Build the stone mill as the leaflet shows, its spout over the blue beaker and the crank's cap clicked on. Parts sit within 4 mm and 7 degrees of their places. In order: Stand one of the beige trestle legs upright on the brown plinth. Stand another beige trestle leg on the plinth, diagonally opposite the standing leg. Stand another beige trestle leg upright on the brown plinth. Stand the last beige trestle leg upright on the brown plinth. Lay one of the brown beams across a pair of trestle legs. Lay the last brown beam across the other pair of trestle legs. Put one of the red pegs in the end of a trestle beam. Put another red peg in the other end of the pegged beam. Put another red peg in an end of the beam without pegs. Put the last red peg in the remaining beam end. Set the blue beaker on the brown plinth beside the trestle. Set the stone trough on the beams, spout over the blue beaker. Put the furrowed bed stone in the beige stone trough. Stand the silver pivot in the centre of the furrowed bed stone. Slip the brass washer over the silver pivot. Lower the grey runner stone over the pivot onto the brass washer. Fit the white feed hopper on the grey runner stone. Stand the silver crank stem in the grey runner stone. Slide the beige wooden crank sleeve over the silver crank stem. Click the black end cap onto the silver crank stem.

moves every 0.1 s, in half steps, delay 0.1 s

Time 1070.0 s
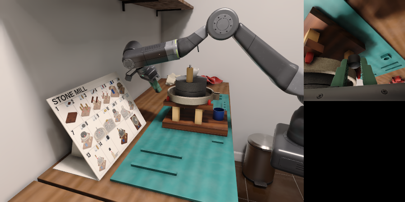C521 R503572479546584529446500584023e557499429

R552412470500480500500
R561420464500480500500
R564424460500482500500
R566426460499482498500
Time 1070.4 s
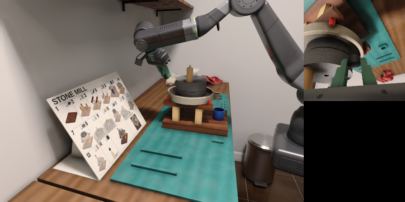C521 R514553472541584536434500575023e571481422

R566428462499484498500
R568430461500484500500
R567436459500486500500
R564448460500490500500
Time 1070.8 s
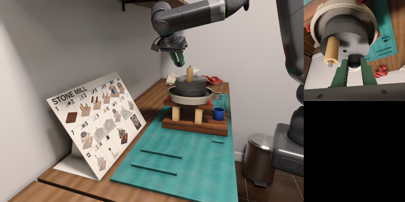C521 R530536462535584542424500565023e595464414

R547480472499494498500
R528508484499496498500
R512514493
hold
